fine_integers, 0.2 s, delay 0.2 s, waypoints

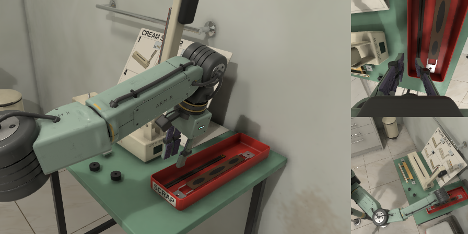R 586 -471 72, 10 22 -97, -41 -88 -24, 27. Base. Camera 11 -690 477, 83 33 -44, 39 -92 5
58617,-47092,7166,-28333,6206,-815,2719,0,0,0

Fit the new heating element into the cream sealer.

55097,-33253,7353,-30085,1146,-106,2720,-46,18,0
